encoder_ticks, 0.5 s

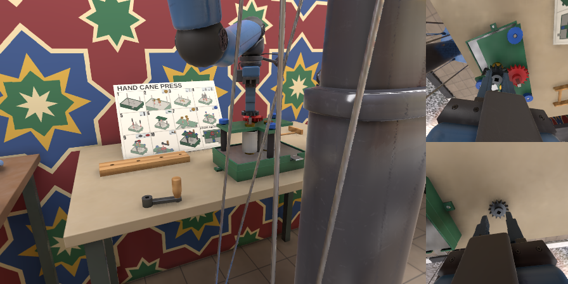R joints 35 -4 86 0 -82 -35, 340 -399 60, -1 0 -100, 0 -100 0, 39. L joints -49 10 95 0 -106 109, 354 -98 204, -1 0 -100, 87 -50 -1, 23. Torso joints 845. Base. Camera -353 331 337, 88 -37 -29, -39 -92 -2
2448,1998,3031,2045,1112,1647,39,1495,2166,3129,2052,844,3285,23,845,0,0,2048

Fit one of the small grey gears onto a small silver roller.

2448,1998,3032,2045,1112,1647,39,1494,2166,3116,2052,858,3286,0,845,0,0,2048
